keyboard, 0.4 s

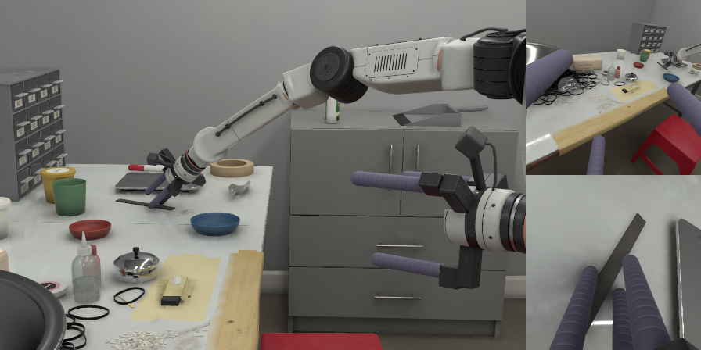R -285 524 1884, -65 67 35, -59 -74 32, 34. L 148 246 861, -77 7 64, 58 -34 74, 116. Camera 544, 0 24 97, 100 0 0

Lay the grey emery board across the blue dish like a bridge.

R> d2 f1 x10
